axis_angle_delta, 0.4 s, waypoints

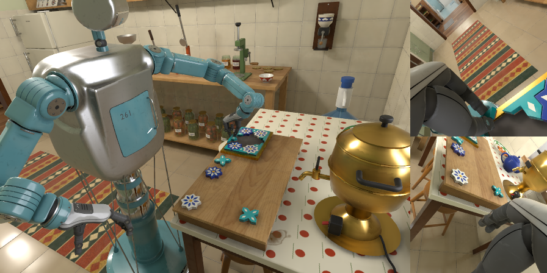R 307 -369 196, 0 0 -100, 57 82 0, 96, tips 15 -12 123, 21 106 124, 4 106 125. L 359 369 113, -1 4 -100, 100 3 -1, 0, tips 15 -36 124, 16 -56 126, 6 -44 63. Base. Camera 750 -607 694, -42 77 -48, 89 45 -8

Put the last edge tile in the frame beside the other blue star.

right position: 0.0 0.0 0.0; thumb: 0.0 0.0 0.0; index: 0.0 0.0 0.0
left position: 0.2 -0.2 -0.6; rotation: -0.39 -0.76 -0.52 0.1; gripper: 0.1; thumb: 0.1 -0.9 -0.3; index: 0.2 0.9 -0.3; middle: 0.0 -0.1 0.0
base: 0.0 0.0 0.0
